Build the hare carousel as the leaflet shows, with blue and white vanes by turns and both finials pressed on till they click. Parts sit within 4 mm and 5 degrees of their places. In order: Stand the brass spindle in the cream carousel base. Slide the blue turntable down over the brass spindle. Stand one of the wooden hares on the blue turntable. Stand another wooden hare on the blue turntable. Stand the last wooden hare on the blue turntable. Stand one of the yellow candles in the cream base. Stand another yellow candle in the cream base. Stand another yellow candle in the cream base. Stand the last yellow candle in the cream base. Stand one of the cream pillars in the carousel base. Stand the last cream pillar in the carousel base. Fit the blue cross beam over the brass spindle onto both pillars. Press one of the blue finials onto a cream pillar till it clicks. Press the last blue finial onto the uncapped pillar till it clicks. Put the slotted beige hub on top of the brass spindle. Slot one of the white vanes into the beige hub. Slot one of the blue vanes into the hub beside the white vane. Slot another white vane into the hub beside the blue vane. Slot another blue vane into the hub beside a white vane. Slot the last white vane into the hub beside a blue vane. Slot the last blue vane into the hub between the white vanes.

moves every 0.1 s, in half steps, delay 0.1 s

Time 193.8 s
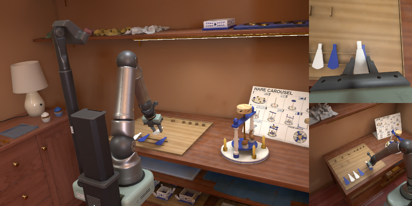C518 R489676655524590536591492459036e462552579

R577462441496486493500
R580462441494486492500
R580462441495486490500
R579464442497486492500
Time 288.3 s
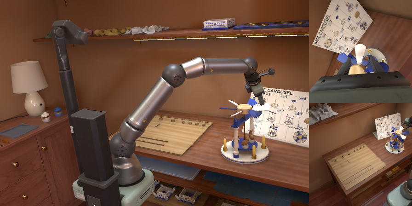C518 R617621598538585535497539408057e508566551

R475510482501538501500
R471512481503538503500
R471514481503538503500
R471514481501538501500
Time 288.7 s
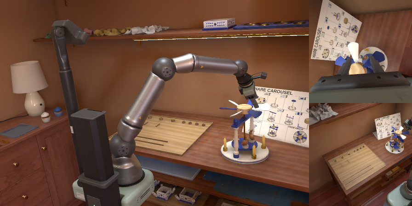C518 R611624593546585525470541414057e498559553

R471514481501538501500
R471514481501536501500
R473512482500532503500
R477510487500526503500
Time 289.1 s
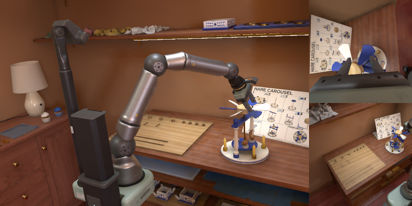C518 R604627589550586513448541425057e491556557

R486508489501520501500
R490506493501512501500
R494502497500506500500
hold
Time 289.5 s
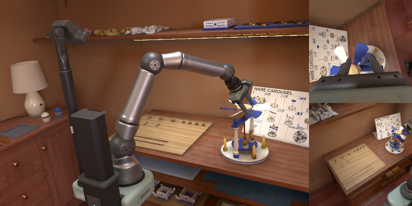C518 R602628588551586508440542432057e488555559

R500500500500502500500
hold
hold
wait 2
R503506500
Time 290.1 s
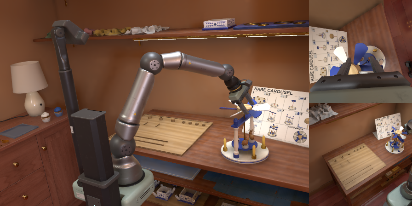C518 R602628588551586508439542432057e488555559

R507514501499498501500
R516524504
R520532505500498500500
R520534505
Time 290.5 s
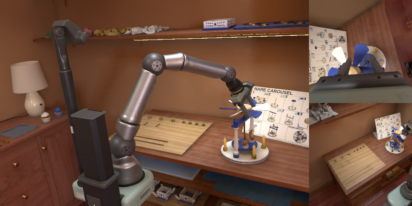C518 R605633588550586508440541431057e492557560

R517528502499498499500
R510516501497494500500
R503506500496492499500
R500500500494490497500
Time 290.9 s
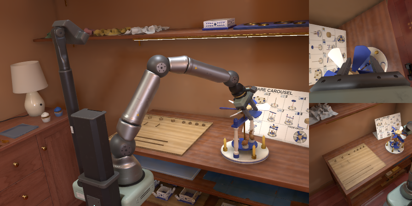C518 R607637589550586508443540428057e495559561

R499500501493488499500
R500500500493488499500
R500500500493490499500
R500500500494492500500
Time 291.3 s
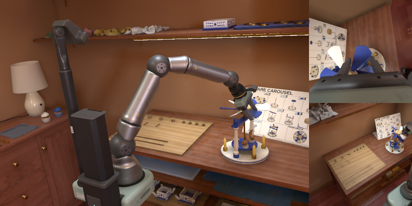C518 R607637589550586508450537422057e495559560

R500500500497494500500
hold
R499500499500498500500
R500500500497498500500
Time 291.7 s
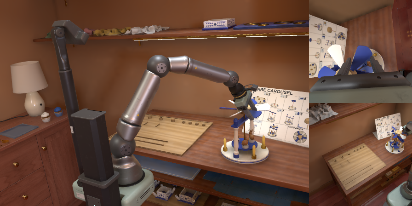C518 R607637589550586508452535420057e495559560

R500500500497496500500
R500498503497496500500
R501498499496496499500
R501498501494494500500
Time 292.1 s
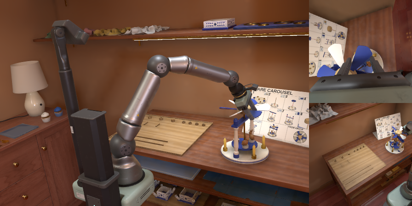C518 R607637589550586507455533417057e495559560

R500498500494494500500
hold
hold
hold
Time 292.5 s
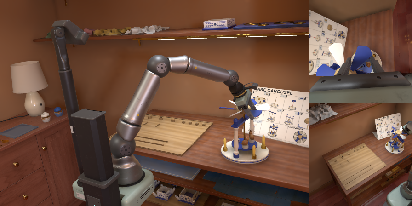C518 R607636589550586506457531415058e495559560

R500500500500502500500
R500500500501504499500
R500500500503504500500
R500500500504506501500
R500500500504508501500
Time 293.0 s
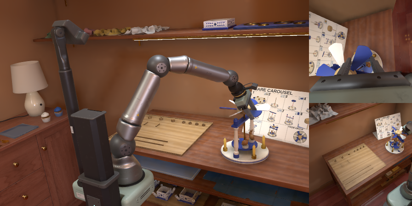C518 R607636589550586506455533417057e495559561

R500500500504508501500
R500500500504508501500
R500500500503506500500
hold
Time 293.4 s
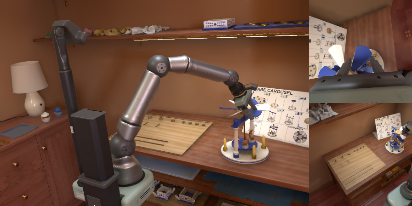C518 R607636589550586506449535421057e495559561

hold
hold
R494492500
R489480500e490492488
R482466499499498501500e481486485
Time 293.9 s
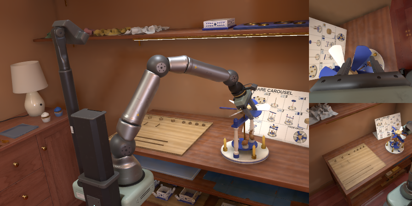C518 R606635589550586506449535421057e494558560

R479460496494492503500
R483462498490484505500
R491474497485476508500
R496476499478466509500
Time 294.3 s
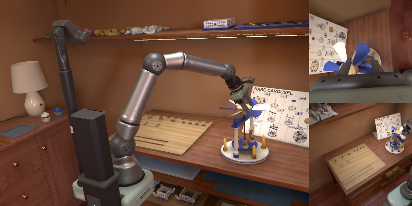C518 R603627588547588505455529415057e491556558

R497474500472458512500
R494476500471456514500
R493482502469454512500
R487488505469454512500
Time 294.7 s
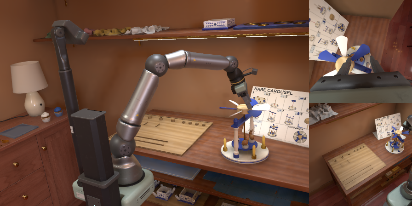C518 R601622588538592500483507402057e494558558

R482496508468454514500
R479504511468454514500
R476508513469454512500
R476510513471456514500
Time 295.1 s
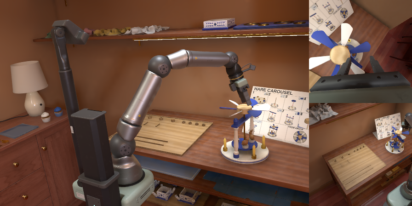C518 R597621590531595490519483403057e496560561

R474512514471456514500
R474514514469454512500
R474512514469454512500
R476510513469454512500
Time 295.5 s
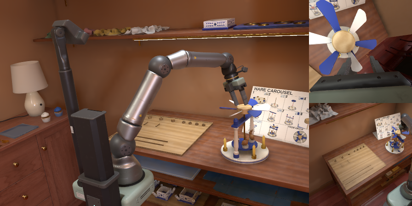C518 R592624593527594478553466422057e496560564

R476510513468454514500
R476510513468456514500
R479510513471458514500
R482508510476462511500
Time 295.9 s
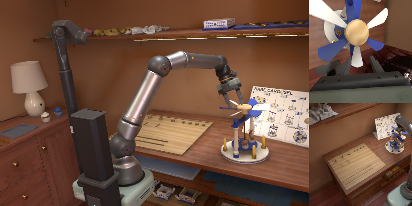C518 R587626596528590466579458455057e495561568

R485508508480470509500
R489504506486480506500
R493504504492486503500
R497502503494492500500
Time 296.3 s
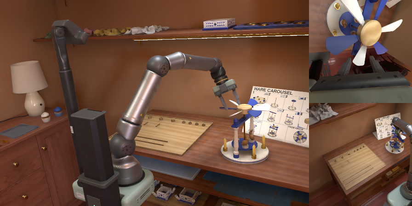C518 R584628598530586460588459477057e494560569

R499500501
hold
hold
hold
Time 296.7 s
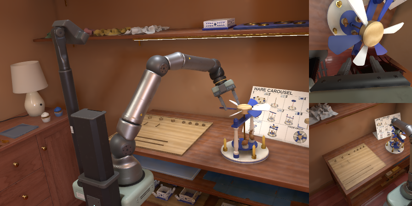C518 R583628598531586459589458480057e494560569

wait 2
R503506497
R504512493501500501500
R507524487
R509532484501500501500
R512534484
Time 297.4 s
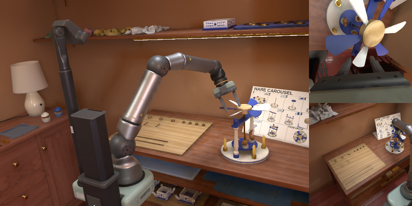C518 R584632596530586460589459480057e495561568

R511528486499498501500
R505516491497496503500e510504493
R503506497497492503500e505502491
R500502500497490506500
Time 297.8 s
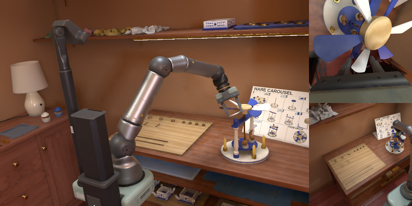C518 R586637594530586459590460482057e497562567

R499500501497488506500
R500500500496488504500
R500498500496488504500
R501500501496492504500
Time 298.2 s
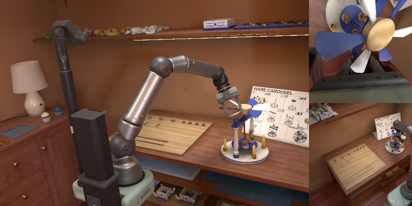C518 R586637593530586460593464492057e497562567

R500500500497496503500
R500500500499496501500
hold
R500500500499498501500
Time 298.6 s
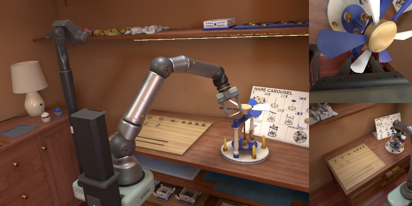C518 R586637594530586459594465496057e498562567

R500500500499496501500
R500500500500496503500
R500498500499496504500
R500498500496494504500
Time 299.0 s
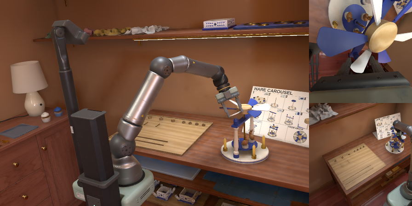C518 R586636594530587460594467498057e498562567

R500498500496494504500
hold
hold
hold
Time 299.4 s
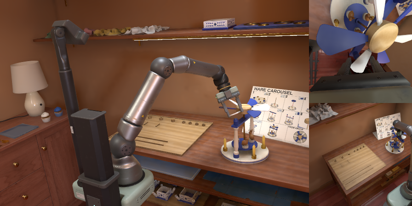C518 R586636594529586459595469502058e498563567

R500500500500502500500
R500500500501504499500
R501500501501506499500
R500500500503506497500
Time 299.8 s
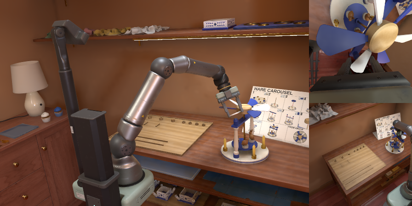C518 R586636594529586459595469500057e499563567

R500500500503506497500
R499498499503508497500
R501500501503508497500
R500502500501506496500
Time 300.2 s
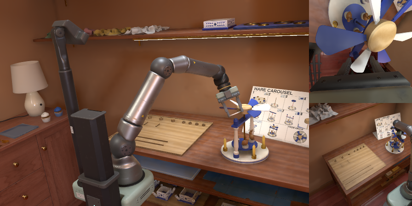C518 R587636594528587459594467494057e498563567

R500500500
R500500500501502499500
R500500500
hold
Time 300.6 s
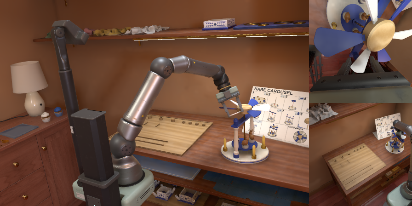C518 R587636594529587459593465491057e498563567

hold
R497490506
R493480510
R488466519
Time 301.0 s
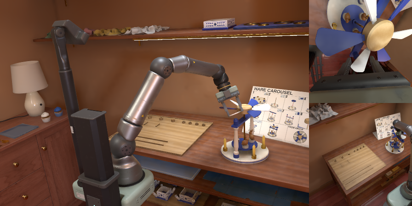C518 R586634595529587459593465491057e497562568

R482458525
R482464525
R485476522
R484480526500502500500
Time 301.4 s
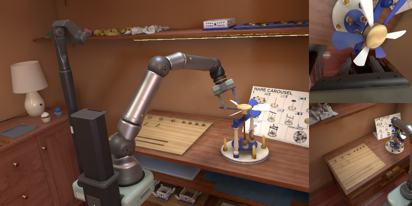C518 R582627600529587459593465491057e495561569

R478476532501504499500
R476474540503512494500
R477476545502524489495
R487488540505534483500
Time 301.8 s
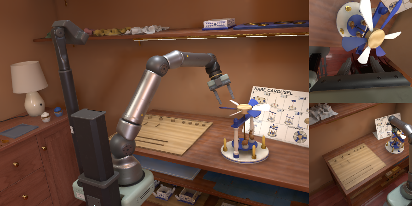C518 R577621608529586458590461482052e493562573

R497500530508542480500
R505508521508548477500
R508514518509550476500
R509514517509550476500
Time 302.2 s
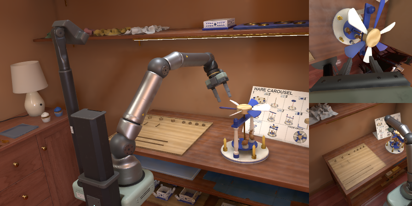C518 R578622614528584453570449450052e495566580

R509514514509550476500
R508516515508550474500
R506514514506548476500
R506514514508540480500
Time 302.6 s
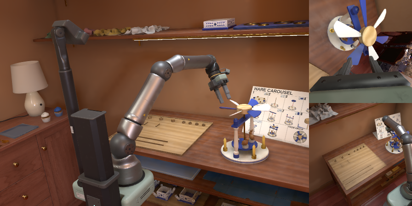C518 R579625617524582448536443426052e498572587

R506516511507532484500
R504516507504522487500
R503516506501514493500
R501510501
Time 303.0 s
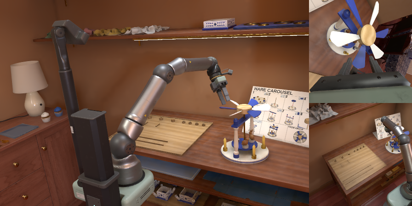C518 R580629619522581446516443420052e500576590

R500506500501502499500
hold
hold
hold
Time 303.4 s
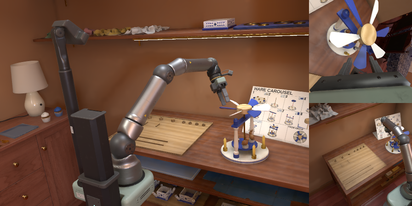C518 R580629619522582447515443419052e500575590

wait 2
R501506496e507500493
R503514491
R507522484
R508530480
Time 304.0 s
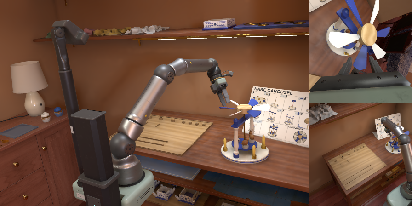C518 R581632618522582447515443419052e501575589

R509532478
R506528481
R504516490499496501500
R501506496497492506500
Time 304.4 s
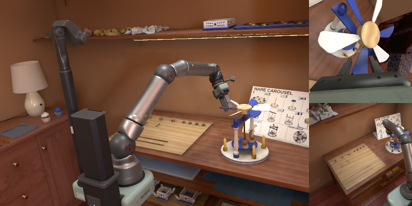C518 R582638613522582447515443419052e501575587

R500500500497490509500
R500500500496488507500
R500500500497488506500
R500500500497488506500
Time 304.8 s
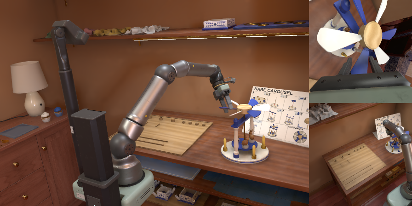C518 R582638613522581446525442422052e501575587

R501500499497490506500
R500500500497494506500
R500500500499496504500
hold
